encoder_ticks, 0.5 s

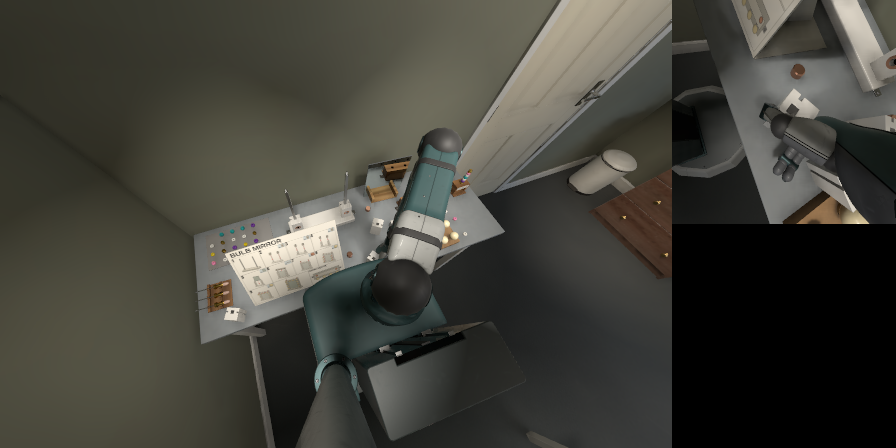R joints 39 75 122 -16 -68, 232 -175 47, -53 -29 -80, 69 39 -60, 0, tips 80 72 74, 20 39 112, 5 40 110. Torso joints 875. Base. Head -18 62. Camera 1 153 1028, 45 -14 -88, -31 -95 0
2496,2897,3433,1869,1271,0,80,72,74,20,39,112,5,40,110,875,0,0,2048,1845,2754

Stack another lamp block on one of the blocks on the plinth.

2498,2832,3485,1877,1271,0,55,84,71,20,37,112,5,40,110,875,0,0,2048,1845,2754
